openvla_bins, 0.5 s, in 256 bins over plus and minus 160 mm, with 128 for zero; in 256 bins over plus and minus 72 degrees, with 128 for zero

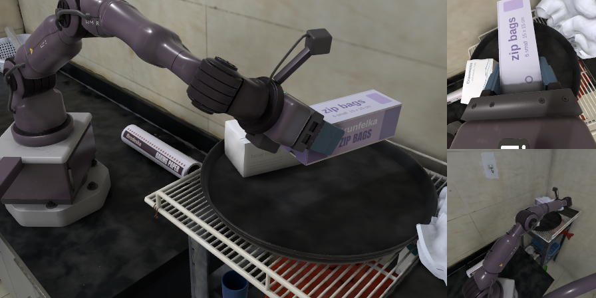R 125 -27 594, 74 24 63, 48 46 -75, 57. Camera 1447, 0 -85 -52

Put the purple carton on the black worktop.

89 107 160 128 125 126 146
